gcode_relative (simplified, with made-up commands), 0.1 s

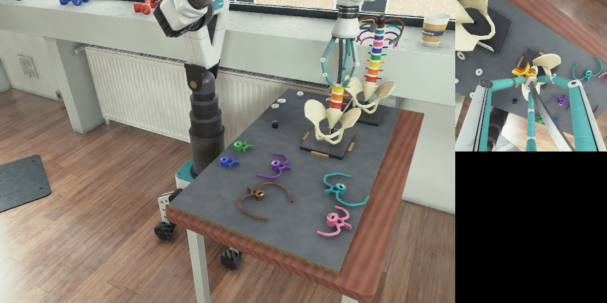R 565 -25 970, 1 -5 -100, -5 -100 5, 34, tips 0 -22 200, 21 12 200, -21 12 200. Base. Camera 816 -1170 1451, -43 71 -55, 87 50 -4

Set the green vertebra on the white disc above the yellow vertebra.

G91 G1 X0.0 Y0.0 Z0.0 A0.0 B0.0 C0.0 S42.0
